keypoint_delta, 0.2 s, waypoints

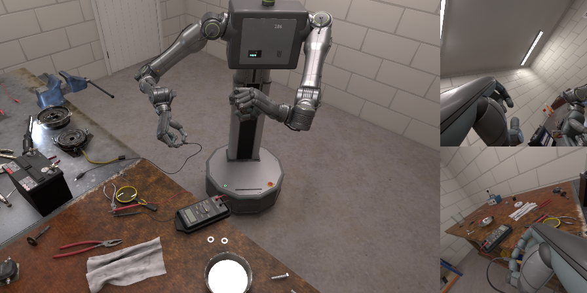R -122 834 945, 74 59 -33, -47 10 -87, 0, tips 21 43 128, 22 65 130, 8 53 76, -12 50 68, -26 49 62. L 62 596 872, -88 47 4, 45 88 -16, 12, tips 20 -34 128, 21 -77 129, 7 -52 89, -12 -48 78, -25 -47 71. Camera 1843, 3 66 75, 100 -4 0

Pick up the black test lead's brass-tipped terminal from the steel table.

R551498475513486507515487506t500503499i500496497m500500501r500500500l501500500 L500500500t500500500i500501500m500500500r500500500l500500500
